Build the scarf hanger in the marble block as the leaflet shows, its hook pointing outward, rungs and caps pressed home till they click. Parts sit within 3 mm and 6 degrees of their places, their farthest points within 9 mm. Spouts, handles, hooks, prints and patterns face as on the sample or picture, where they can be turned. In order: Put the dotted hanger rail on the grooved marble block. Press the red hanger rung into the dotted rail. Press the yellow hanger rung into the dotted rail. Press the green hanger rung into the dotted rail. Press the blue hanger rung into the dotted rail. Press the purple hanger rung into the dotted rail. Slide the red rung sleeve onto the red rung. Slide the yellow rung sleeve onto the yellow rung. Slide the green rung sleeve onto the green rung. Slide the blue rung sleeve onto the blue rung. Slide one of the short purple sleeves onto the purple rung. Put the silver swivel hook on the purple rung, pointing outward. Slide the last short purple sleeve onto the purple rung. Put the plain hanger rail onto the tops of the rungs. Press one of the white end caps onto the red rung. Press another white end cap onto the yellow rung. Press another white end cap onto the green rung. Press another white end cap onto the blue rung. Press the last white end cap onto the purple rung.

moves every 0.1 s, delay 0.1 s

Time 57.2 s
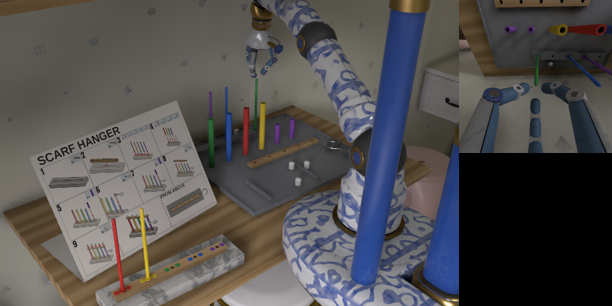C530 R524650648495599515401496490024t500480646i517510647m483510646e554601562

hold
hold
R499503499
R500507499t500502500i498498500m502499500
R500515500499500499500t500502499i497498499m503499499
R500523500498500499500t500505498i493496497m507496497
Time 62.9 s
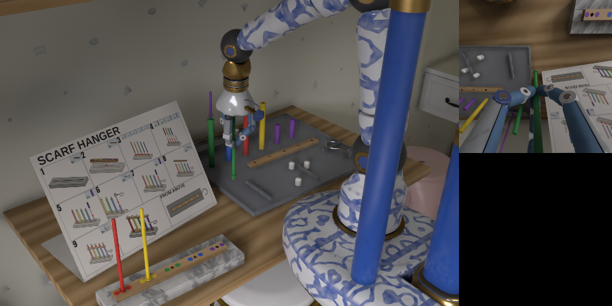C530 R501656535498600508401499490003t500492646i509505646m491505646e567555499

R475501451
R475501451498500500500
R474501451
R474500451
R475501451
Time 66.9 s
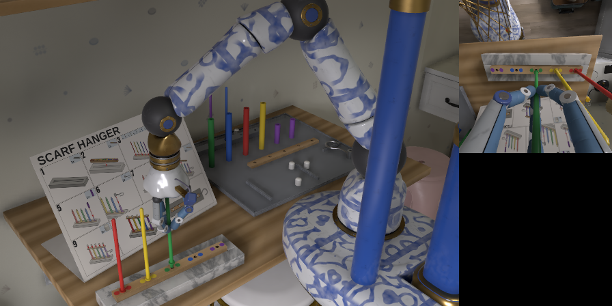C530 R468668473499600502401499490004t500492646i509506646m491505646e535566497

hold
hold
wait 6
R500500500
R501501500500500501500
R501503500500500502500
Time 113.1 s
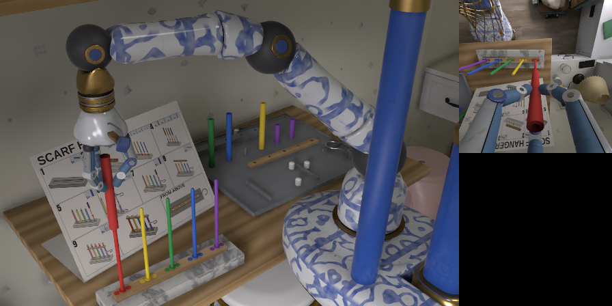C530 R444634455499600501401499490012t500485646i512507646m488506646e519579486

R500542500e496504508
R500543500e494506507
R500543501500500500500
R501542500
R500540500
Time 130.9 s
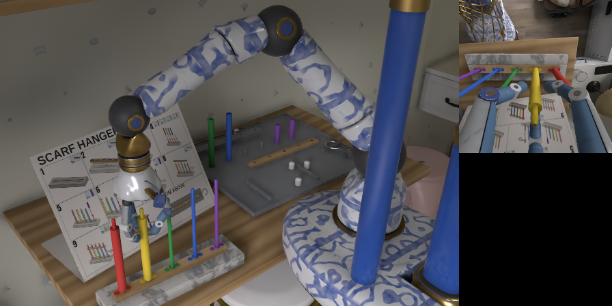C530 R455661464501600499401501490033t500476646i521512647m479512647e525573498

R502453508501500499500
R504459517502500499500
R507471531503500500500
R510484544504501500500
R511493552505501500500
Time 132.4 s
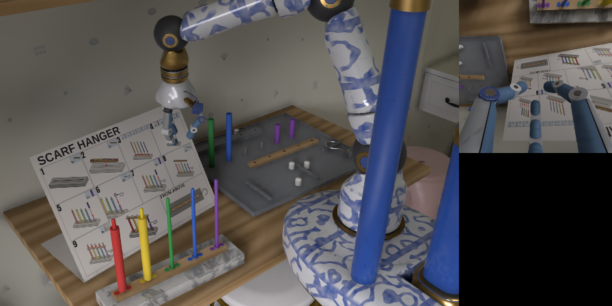C530 R472644531500599513400501491033t500475646i521512647m479512647e550562513

R516509553499500501500
R516511553498500500500
R515512553498500500500
R514513553498500500500
R514513553498500500500
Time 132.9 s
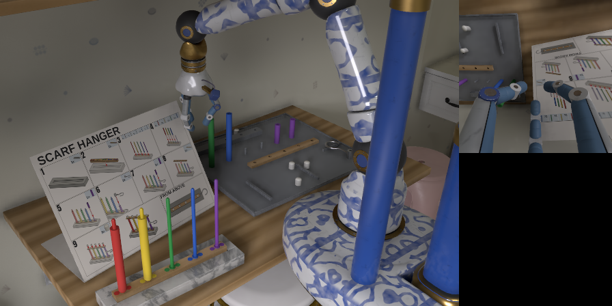C530 R481650559499600509400500491033t500475646i521512647m479512647e552565524

R512514553497500500500
R510516553497500500500
R508517551497499500500
R507516547497499500500
R505512535498500500500
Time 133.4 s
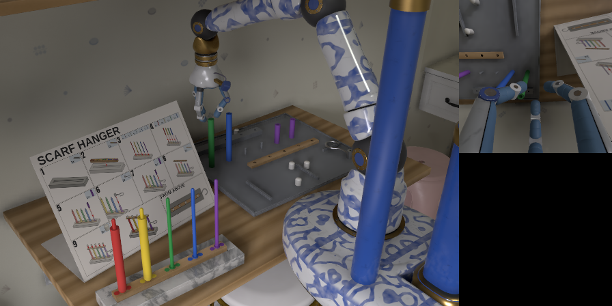C530 R487658586500600503400500490033t500475646i521512647m479512647e550576540

R503507522499500500500
R501503510
hold
hold
R500499500
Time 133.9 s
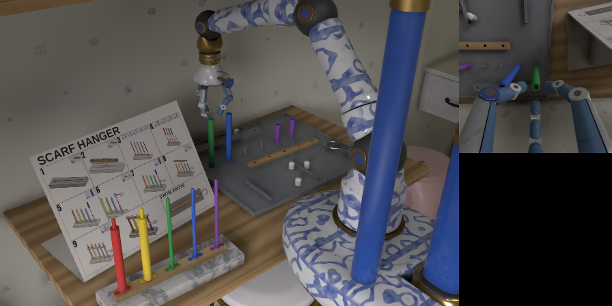C530 R488661595500600501400500490033t500475646i521512647m479512647e549580544

hold
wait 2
R500503500
R500507500t500502500i497498500m503499500
R499516499i496498499m503498499
R499523499t500505498i492496497m507496497
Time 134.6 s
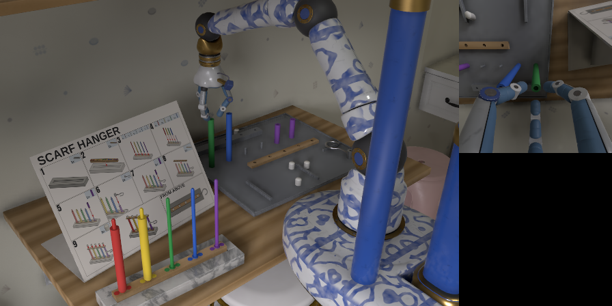C530 R488664595500600501400500490029t500477646i519511647m480511647e548581545

R500529500t500500501i499500500m501500500
R501530501t500502499i497498499m503498499
R500527500t500499501i503502501m498501501e499510509
R500520500m498501501
R501513500t500500501m498501501
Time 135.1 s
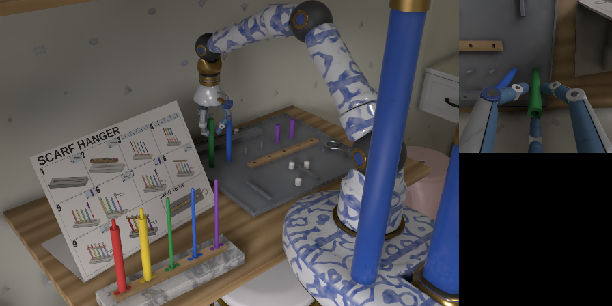C530 R488678595500600501400500490025t500478646i517510646m483510646e547585549

R500506499
R500502499
hold
hold
Rt500503500i499499500m502499500
Rt500505500i497498500m504498500
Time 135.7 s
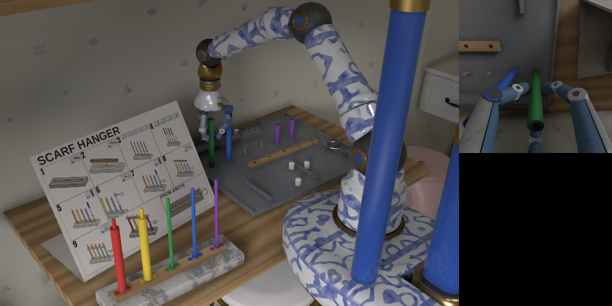C530 R488680595500600501400500490026t500479647i518511646m482511646e547586549

Rt500505500
Rt500505500i497498500m504498500
Rt500505500i497498500m504498500
Rt500505500i497498500m504498500
Ri496498500m504497500
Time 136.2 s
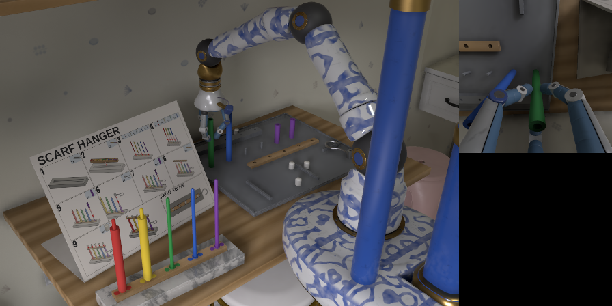C530 R488680595500600501400500490015t500486647i515509647m487508647e547586549

Rt500503498i497498498m503498498
Rt500506497i493496496m507496496
Rt500509495i489494494m510494493
Rm510494494
R500500500
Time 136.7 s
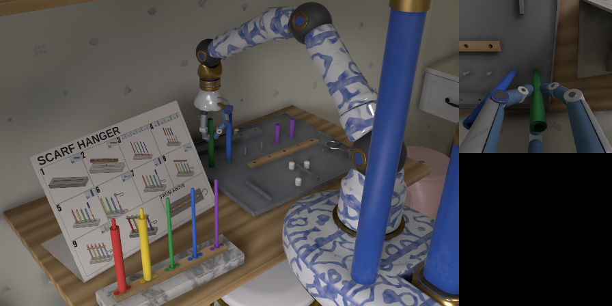C530 R488680595500600501400500490012t500488646i514508646m488507646e547586549

hold
Ri490494494
hold
R500499500
R500495500
R500489500
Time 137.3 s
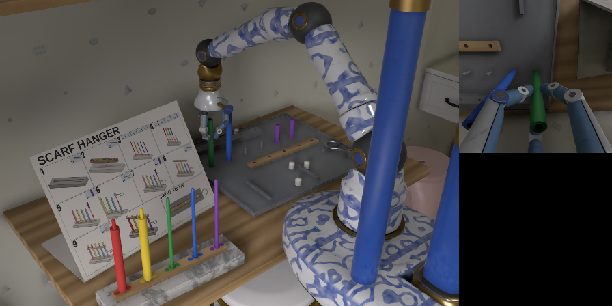C530 R488680595500600501400500490012t500488646i514508646m488507646e547585549

R500480498
R500473493
R501468482
R502467471
R503469461500500499500
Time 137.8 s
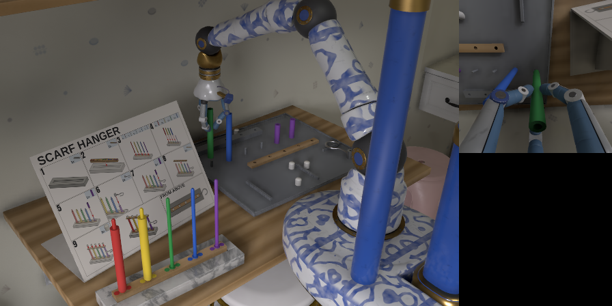C530 R488667590500600502400500490012t500488646i514508646m488507646e550577542

R503472454500500499500
R503475450501500499500
R503477449
R500479448500500500500
R497480448500500500500
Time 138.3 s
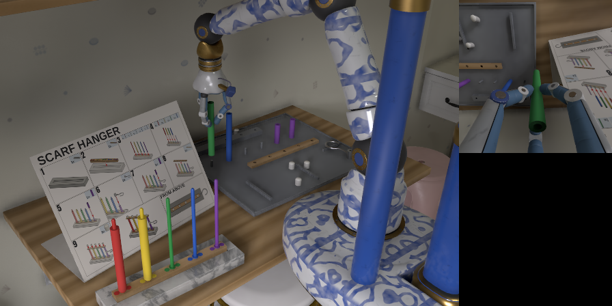C530 R489653565500600504400501490012t500488646i514508646m488507646e556564524

R496481447500500500500m509496495
R494482447500500501500
R493482448500500501500
R492483447500500501500
R491483447501500501500
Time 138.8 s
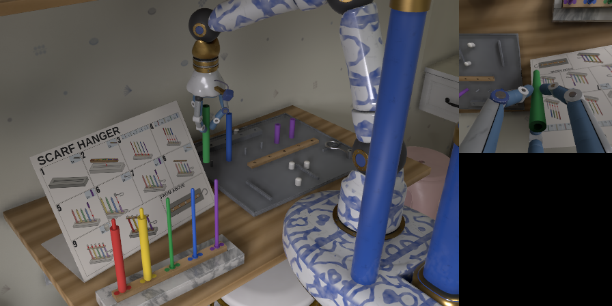C530 R486644538499600505400499490012t500488646i514508646m488508646e560558508

R491483447
R491483448500500501500
R490484449500500501500
R489483449
R489481449
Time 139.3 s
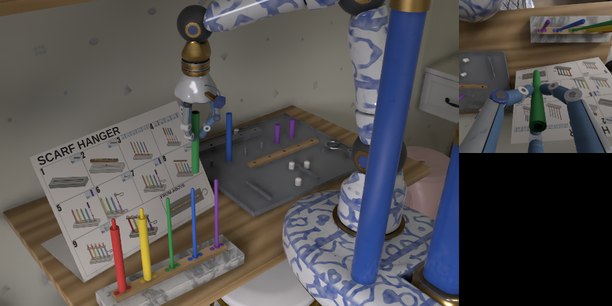C530 R480635510497600507401497490012t500488646i514508646m488508646e561556500

R488479450
R486478451498500500500
R484478453497500499500
R483479455496499498500
R485487461496500498500
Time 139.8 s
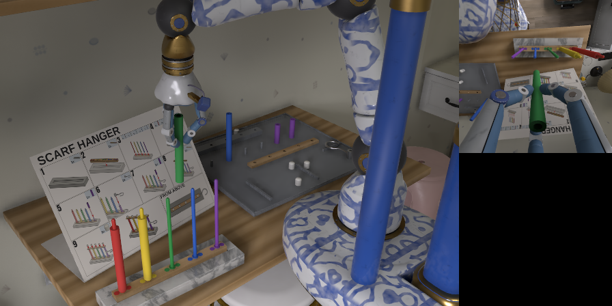C530 R473624484498600505400498490012t500488646i514508646m488508646e552559500

R488496469497500499500
R492502482
R497504492
R499503498499500500500
R500501500
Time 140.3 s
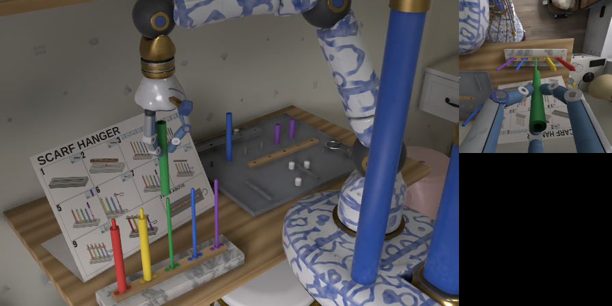C530 R468623472499600501400499490012t500488646i514508646m488508646e545561499

hold
hold
hold
R501500500
R501501500
R501502501
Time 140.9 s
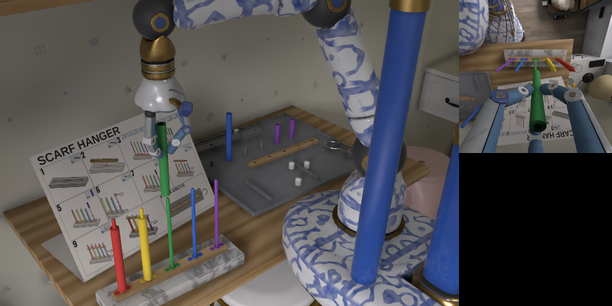C530 R468623472499600501400499490012t500488646i514508646m488508646e545561500

R501503501499500499500
R501504501
R500505501
R500504501
R500504501
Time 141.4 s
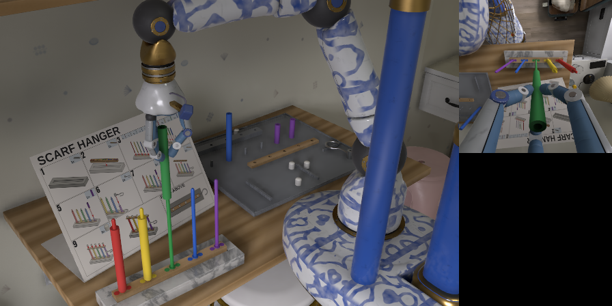C530 R469625473500600500400500490012t500488646i514508646m488508646e545561500

R500503501
R500503500
hold
Rt501508496i489494494m508495496
hold
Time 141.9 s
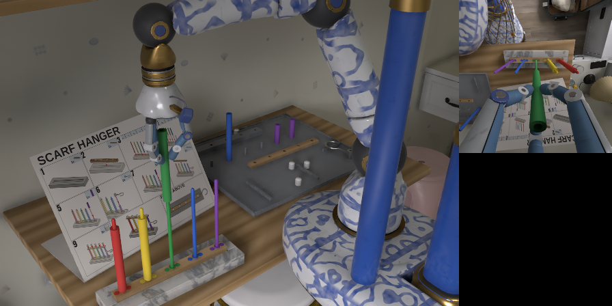C530 R468627473500600500400500490012t500488646i514508646m488508646e545561500

hold
R501505500
R501513500
R500525500e496503506
R500534501
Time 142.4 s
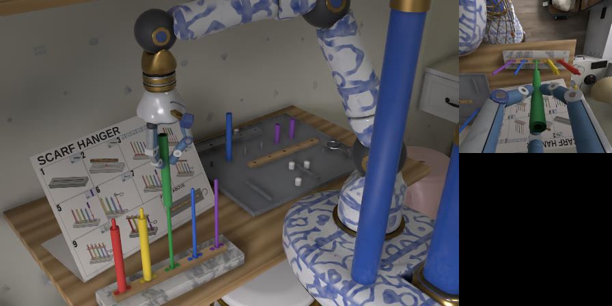C530 R469632473500600500400500490012t500488646i514508646m488507646e544562501

R500540501
R500542500
R501544500
R500543500
R500542500
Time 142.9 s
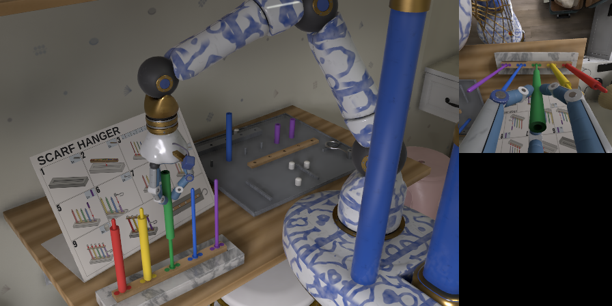C530 R468655473501600500400501490012t500488646i514508646m488507646e538565503

R500540500
R501533500
R501524501
R500514501
R500507500t501506497i491495496m507497497
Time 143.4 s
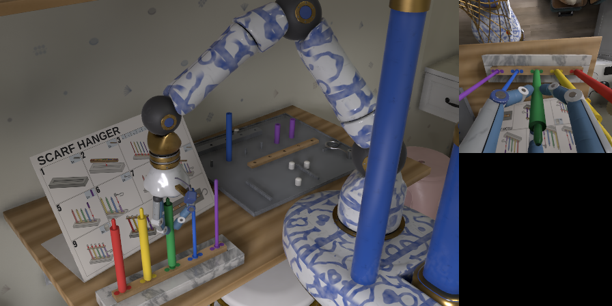C530 R468670473500600500400500490012t500488646i514508646m488507646e532569505

Rt500502499i497498499m502499499
Rt500499500i501500500m499500500
Rt500499500i501501500m499501500
Rt500498500i502501500m498501500
Rt500498500i502501500m498501500
Rt500493500i504502500m496502500
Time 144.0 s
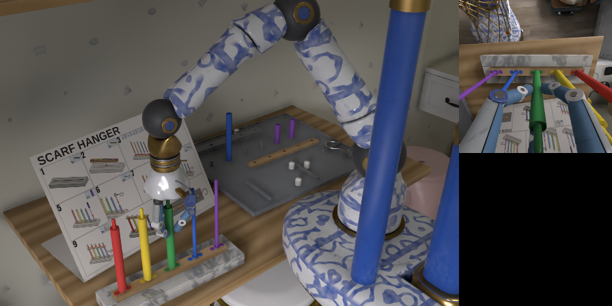C530 R468671473500600500400500490017t500486646i516510646m486508646e532569505

hold
Ri502501500
Ri500500501
hold
hold
R500497500t500496500i502501500m496502500
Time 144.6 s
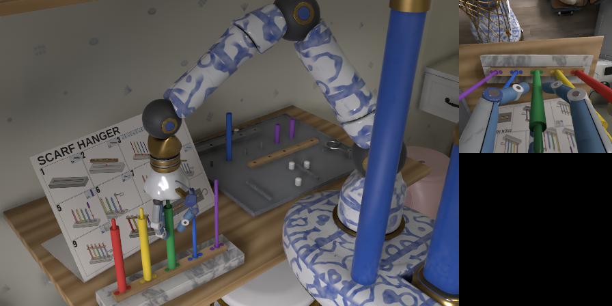C530 R468671473500600500400500490026t500479646i518511647m483510646e532569505

R500492500
R500480500
R500468500
R500457500i501500500
R501451502
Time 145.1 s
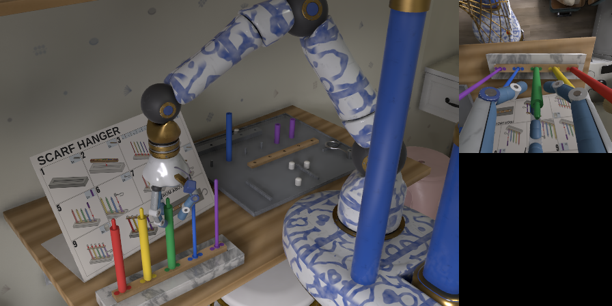C530 R468658473500600500400500490033t500476646i521512647m479512646e537566503

R502452508
R505457518
R508469532
R511479544
R513488552501500500500
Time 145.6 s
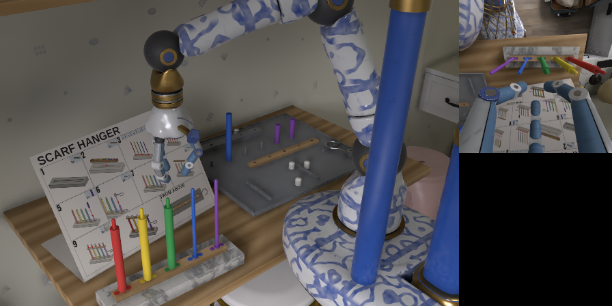C530 R472639485500600500401500490033t500476646i521512647m479512646e549560503

R514492555
R515495555501500500500
R515496555
R514499555501500500500
R514501555
